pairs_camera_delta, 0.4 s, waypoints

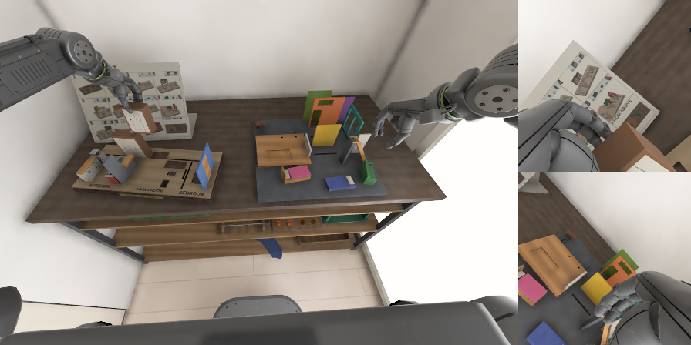R 287 -80 437, 0 61 79, -23 -77 60, 29, tips 13 19 105, 20 60 105, 6 60 105, -8 34 56, -18 33 50. L -389 -206 592, -6 68 73, -8 72 -69, 31, tips 14 -16 104, 21 -60 105, 5 -60 105, -9 -36 47, -18 -35 43. Base. Camera 589, 0 -61 -79

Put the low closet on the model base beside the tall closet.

R: position x=+0 y=+0 z=+0 thumb thumb_x=+0 thumb_y=+1 thumb_z=+0 index index_x=+0 index_y=-1 index_z=+0 middle middle_x=+0 middle_y=+0 middle_z=+0 ring ring_x=+0 ring_y=+0 ring_z=+0 little little_x=+0 little_y=+0 little_z=+0 | L: position x=+0 y=+43 z=+56 rotation rx=+0.1 ry=+0.0 rz=-0.1 grip=-15 thumb thumb_x=+0 thumb_y=-19 thumb_z=-4 index index_x=-1 index_y=+9 index_z=-2 middle middle_x=-1 middle_y=+8 middle_z=-2 ring ring_x=+0 ring_y=+0 ring_z=+0 little little_x=+1 little_y=+1 little_z=+1 | base forward=+0 left=+0 turn_left=+0.0
